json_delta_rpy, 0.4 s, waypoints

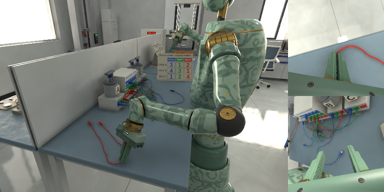R 353 -458 314, 35 55 -75, 26 -83 -49, 50. L 358 532 27, 21 37 -90, 89 -46 2, 2. Base. Camera 135 969 499, 28 -87 -40, -95 -31 1

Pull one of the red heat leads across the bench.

{"left": {"position": {"x": -26.1, "y": -15.7, "z": -3.1}, "rotation": {"roll": -3.8, "pitch": 1.9, "yaw": 0.7}, "grip": 0.00}}
